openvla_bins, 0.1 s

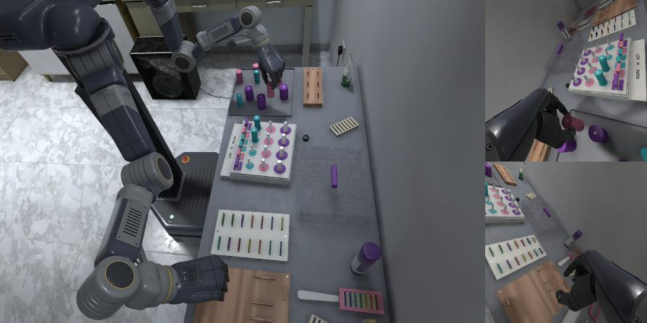R -66 248 613, 12 56 82, 94 -32 8, 17, tips 15 24 124, 15 69 126, 6 44 74, -10 40 66, -21 39 60. L 102 -287 1094, 12 55 83, -57 -64 51, 12, tips 15 -27 124, 15 -65 125, 7 -44 68, -10 -40 60, -21 -40 55. Base. Camera 881, -12 -56 -82

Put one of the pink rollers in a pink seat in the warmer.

128 128 128 128 128 128 46 128 128 128 128 128 128 128 128 128 128 128 128 128 128 128 126 141 114 127 125 124 0 128 128 128 128 128 128 128 128 127 128 128 128 128 128 128 128 128 128
